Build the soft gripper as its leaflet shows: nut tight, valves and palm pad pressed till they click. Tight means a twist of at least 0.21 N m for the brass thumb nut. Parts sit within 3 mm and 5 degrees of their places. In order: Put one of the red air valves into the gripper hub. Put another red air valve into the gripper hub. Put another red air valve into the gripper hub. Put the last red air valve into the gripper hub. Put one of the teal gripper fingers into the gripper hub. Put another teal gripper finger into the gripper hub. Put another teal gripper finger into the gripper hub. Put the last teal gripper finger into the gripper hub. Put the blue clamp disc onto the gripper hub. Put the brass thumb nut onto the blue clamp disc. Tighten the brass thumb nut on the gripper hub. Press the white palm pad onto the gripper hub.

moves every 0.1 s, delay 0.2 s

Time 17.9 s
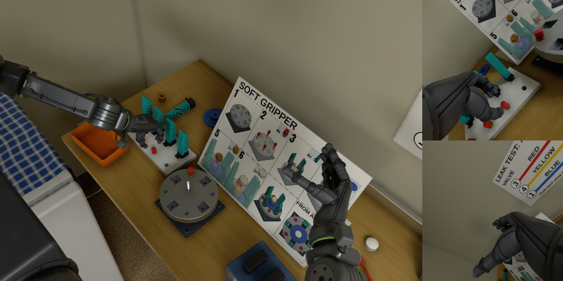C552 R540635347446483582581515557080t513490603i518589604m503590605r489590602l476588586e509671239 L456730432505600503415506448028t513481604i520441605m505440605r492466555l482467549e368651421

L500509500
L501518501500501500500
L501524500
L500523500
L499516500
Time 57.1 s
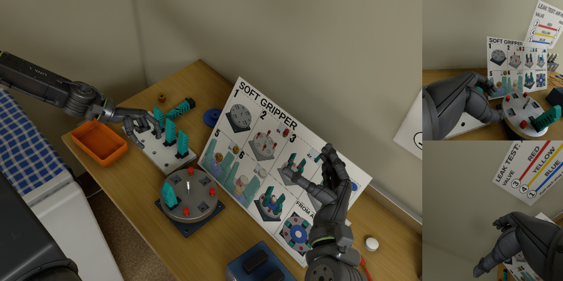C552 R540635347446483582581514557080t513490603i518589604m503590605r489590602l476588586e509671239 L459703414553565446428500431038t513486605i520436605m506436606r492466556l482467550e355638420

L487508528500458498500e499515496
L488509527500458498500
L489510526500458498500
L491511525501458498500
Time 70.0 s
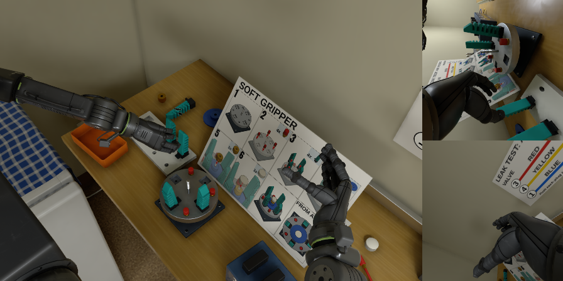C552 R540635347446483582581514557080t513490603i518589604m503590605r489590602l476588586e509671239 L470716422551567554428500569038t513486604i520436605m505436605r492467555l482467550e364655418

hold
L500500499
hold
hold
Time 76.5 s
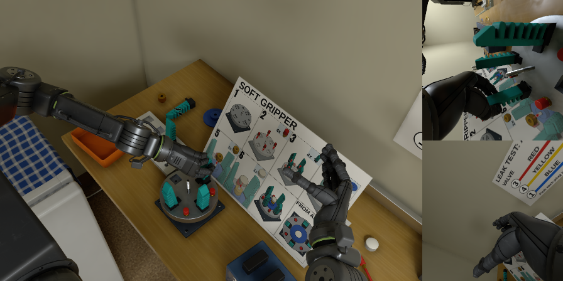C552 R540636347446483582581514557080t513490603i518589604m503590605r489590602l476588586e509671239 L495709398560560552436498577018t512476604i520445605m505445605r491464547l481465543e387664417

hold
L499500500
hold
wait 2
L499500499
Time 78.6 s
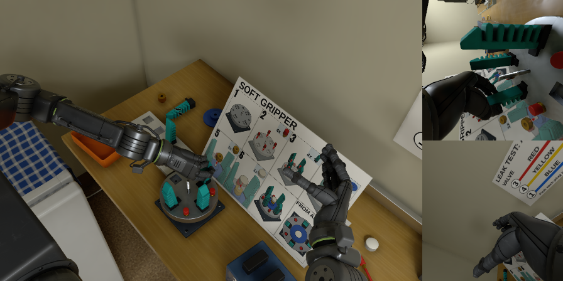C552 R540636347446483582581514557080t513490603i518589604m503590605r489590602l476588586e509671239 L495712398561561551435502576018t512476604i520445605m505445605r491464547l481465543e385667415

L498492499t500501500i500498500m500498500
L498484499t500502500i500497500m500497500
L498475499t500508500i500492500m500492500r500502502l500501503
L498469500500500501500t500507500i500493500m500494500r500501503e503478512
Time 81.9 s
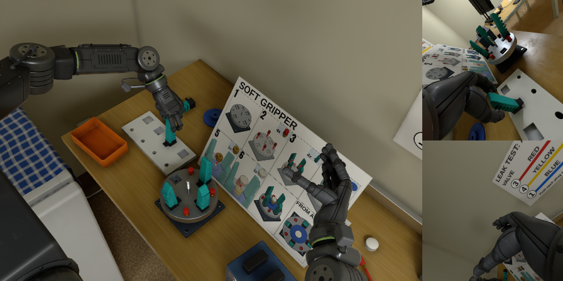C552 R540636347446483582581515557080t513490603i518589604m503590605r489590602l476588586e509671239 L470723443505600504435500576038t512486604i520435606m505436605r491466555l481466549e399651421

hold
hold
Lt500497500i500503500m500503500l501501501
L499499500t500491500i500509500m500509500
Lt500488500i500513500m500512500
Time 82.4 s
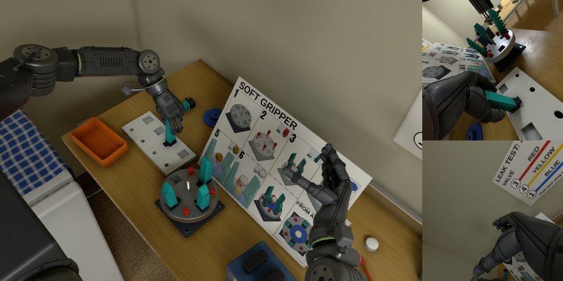C552 R540635347446483582581514557080t513490603i518589604m503590605r489590602l476588586e509671239 L470725443505600505435500576038t512486604i520435606m505436605r491466555l481466549e400651421

Lt500491500i500509500m500508500
Lt501494499i499504499m500503499
L499500499t502486496i499505498m500505497r500500498l500500498
Lt502478492i498509496m500509495l501500498
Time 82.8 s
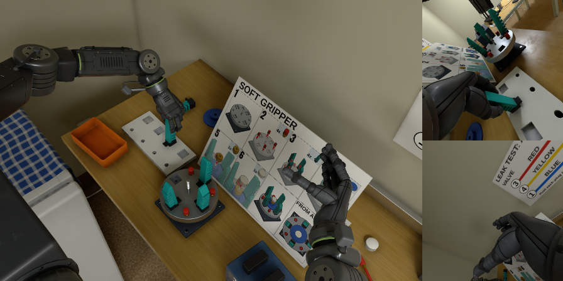C552 R540635347446483582581514557080t513490603i518589604m503590605r489590602l476588586e509671239 L470725443505600505435500576021t512478605i520445606m505445606r491466555l482467550e400651421

Li499510496r500500497
Lt502479492i498513496m499512495l501500498
Lm499512496r500500498
Li498512497r500500498l500500498
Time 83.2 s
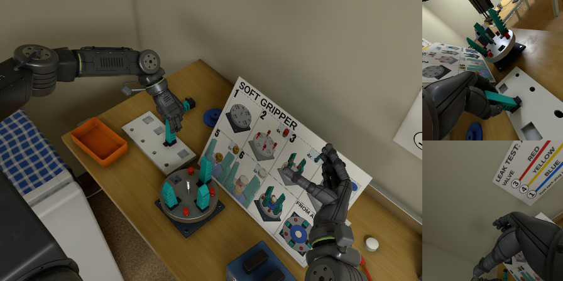C552 R540636347446483582581515557080t513490603i518589604m503590605r489590602l476588586e509671239 L470725443505600505435500576018t513476604i520445605m506445605r491466553l482467548e400652421

Lm499511496r500500498l500500498
hold
Lr500500498l500499498
L499497499
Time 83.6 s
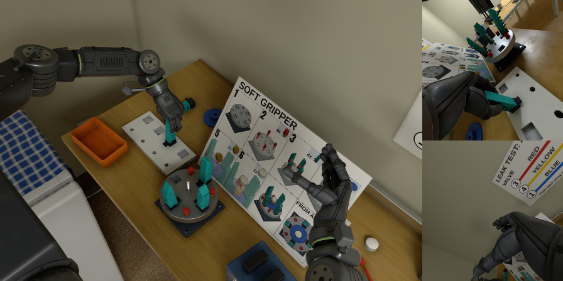C552 R540635347446483582581514557080t513490603i518589604m503590605r489590602l476588586e509671239 L470725443505600505435500576018t513476604i520445605m505445605r491466551l482467546e400652421

L499489499500499500500
L499479498500496500500r500499498l500499499
L500471492500486500500
L500466483500475500500
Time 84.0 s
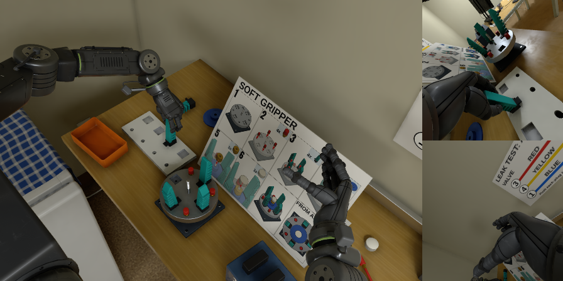C552 R540636347446483582581514557080t513490603i518589604m503590605r489590602l476588586e509671239 L470724443505600505435500576018t513476604i519445606m505445605r492466549l482466544e400651421

L501466473500465500500
L502468465500461499500e461464510
L503472460500460499500
L504475458499460499500
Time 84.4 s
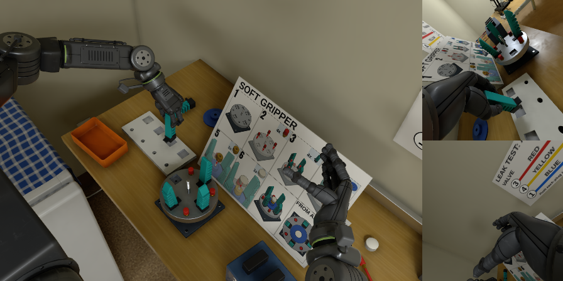C552 R540636347446483582581515557080t513490603i518589604m503590605r489590602l476588586e509671239 L470717441503600506423499564018t513476604i519445606m505445605r492466548l482465543e389644425

L504478456498461499500e491470503
L504479455498461498500t501479492r500499499l500499499e494485501
L505481455498460498500
L506481456499459498500
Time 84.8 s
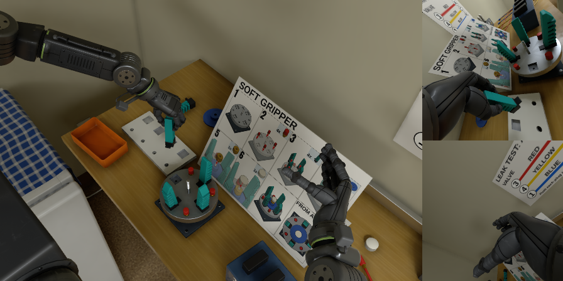C552 R540635347446483582581514557080t513490603i518589604m503590605r489590602l476588586e509671239 L471707428499600508402498521018t513476604i519445606m505445605r492466548l482465543e382632427

L506484456500458498500
L507487456501458498500
L506495458501459498500
L506504462501461499500e549517492
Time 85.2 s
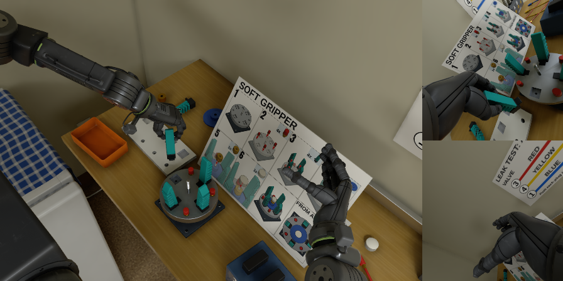C552 R540635347446483582581514557080t513490603i518589604m503590605r489590602l476588586e510671239 L473702414497600506402498478018t512476604i519445605m505445605r492465547l481464542e383633427

L503513472500470499500e543510492
L501519483e533503493
L499518493500491500500e519500496
hold
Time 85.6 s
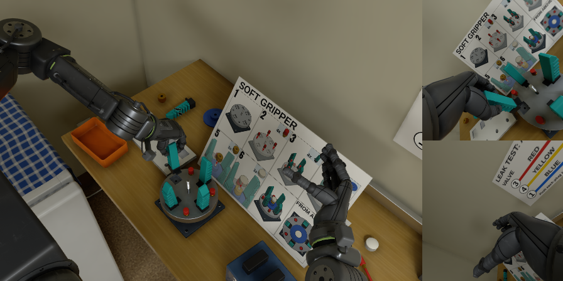C552 R541635347446483582581514557080t513490603i518589604m503590605r489590602l476588586e509671239 L475702402496600505420500440018t512476604i519445605m505445605r492465547l481464542e395639425

hold
L498501500500500500500
L499500500
hold
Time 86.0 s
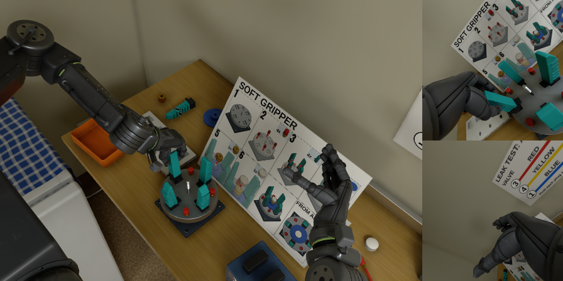C552 R540636347446483582581515557080t513490603i518589604m503590605r489590602l476588586e509671239 L475707400495600505425500434018t512476604i519445605m505445605r492465547l481464542e400639424

hold
L498501500
L498502499501500499500
L498504499
L498505499
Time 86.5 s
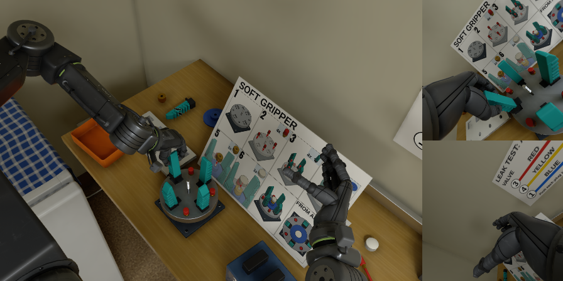C552 R540636347446483582581515557080t513490603i518589604m503590605r489590602l476588586e509671239 L475707400495600505424500435018t512476604i519445605m505445605r492465547l481464542e400639424

L499505500500500499500
L499506500
L499506500
L498506500
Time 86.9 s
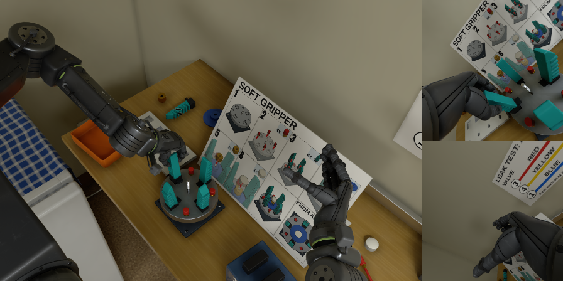C552 R540636347446483582581514557080t513490603i518589604m503590605r489590602l476588586e509671239 L475709400496600506424501435018t512476604i519445605m505445605r492465547l481464542e400640424

L498506499
L499506499
L499505499
hold
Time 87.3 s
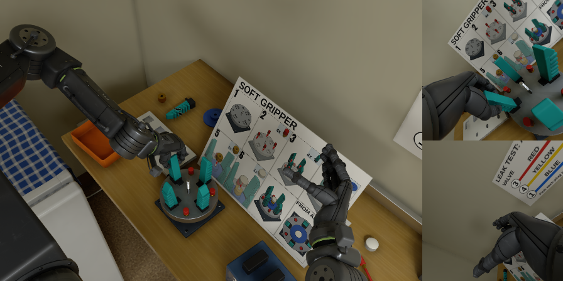C552 R540636347446483582581514557080t513490603i518589604m503590605r489590602l476588586e509671239 L475711400497600505424501435018t512476604i519445605m505445605r492465547l481464542e400641424

hold
L499500500t502482494i499510497m500509496r500499500
L499499500t501492498i500504499m500504499
Lt500501500i500499500m500499500r500501500
L499498500t500501500r500501500
L498491500t500501500i500498500m500498500
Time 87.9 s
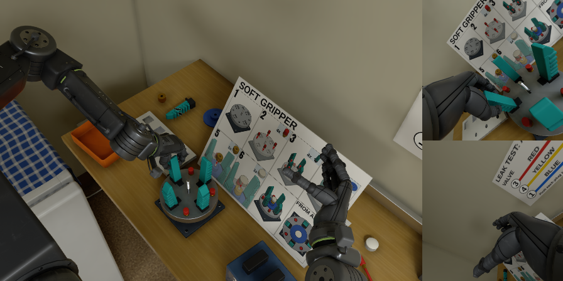C552 R540636347446483582581515557080t513490603i518589604m503590605r489590602l476588586e509671239 L475712400497600505424501435020t512477604i520445606m505445605r492464547l481464542e400642424

L498482500t500501500i500498500m500498500e500488502
L498472500t500504500i500495500m500496500e501478503
L499467501t501510500i500491500m500491500r500501503l500501501e501475503
L500469508t501511500i500490500m500490500l501502504e495478504
L501476519500501500500t501508500r500501506l501502506e489483504
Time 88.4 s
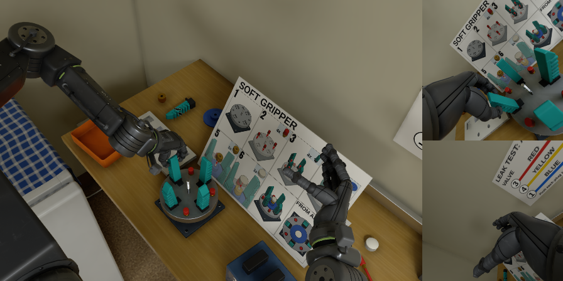C552 R540636347446483582581514557080t513490603i518589604m503590605r489590602l476588586e509671239 L475708400497600505424501435025t511480604i520442606m505442605r492465547l481464542e400639424

L504490536499502499500e483489504
L507504553499503499500
L508517563498503499500r500500502l500500501
L508525568498504499500r500500502l500500501
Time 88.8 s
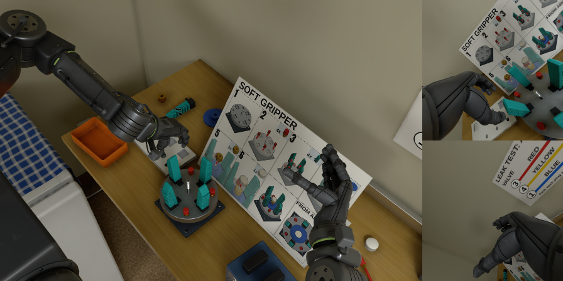C552 R541635347446483582581514557080t513490603i518589604m503590605r489590602l476588586e509671239 L476700405497600505424501435045t512490604i520432606m505432606r492466553l482467548e397633425

L508531568498504498500l500500501
L508534568499504498500l500500501e501510499
L508537567499504498500
L508539565
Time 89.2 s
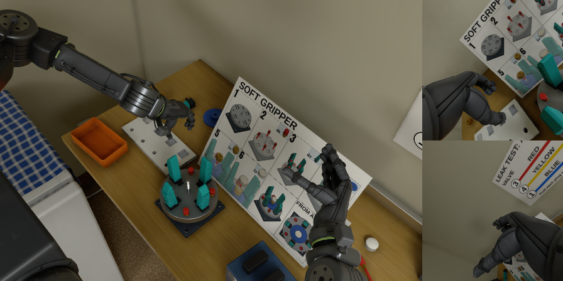C552 R540636347446483582581515557080t513490603i518589604m503590605r489590602l476588586e509671239 L479706425497600503421500438046t513490604i520432606m505432606r492466555l482467549e393634426

L507542562499503499500
L507543556499503498500
L505539543500503498500
L503531529
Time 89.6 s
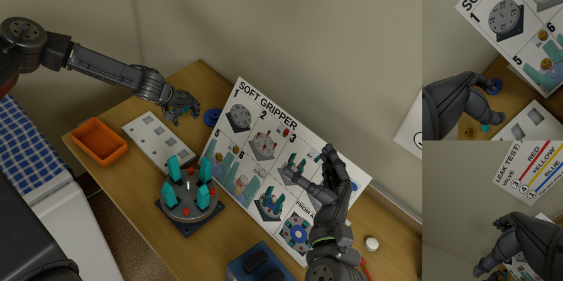C552 R540635347446483582581515557080t513490603i518589604m503590605r489590602l476588586e510671238 L482718445498600500419499441046t512490604i520432606m505432605r492466555l482467550e397638425

L501519516
L500510507501501499500
hold
hold
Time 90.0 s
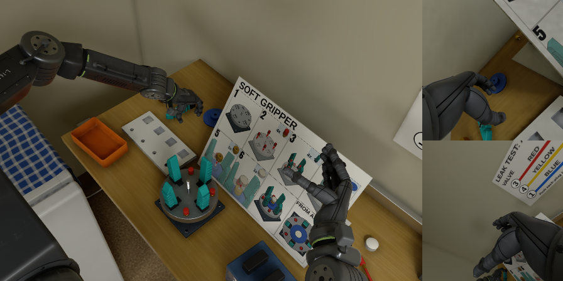C552 R540636347446483582581515557080t513490603i518589604m503590605r489590602l476588586e509671238 L483729457500600500417500444046t512490604i520432606m505432605r492466555l482467550e404645422

hold
hold
hold
hold
L498499498
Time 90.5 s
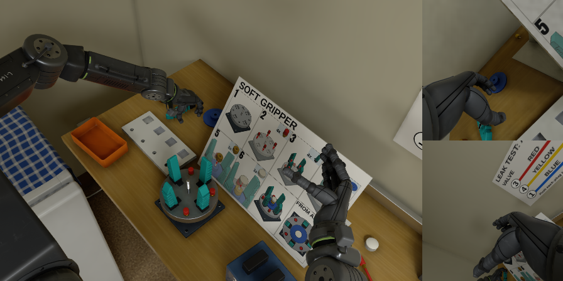C552 R540636347446483582581514557080t513490603i518589604m503590605r489590602l476588586e509671239 L483730458500600500417500444046t512490604i520432606m505432605r492466555l482467550e405646422

hold
L498499498
hold
hold
hold
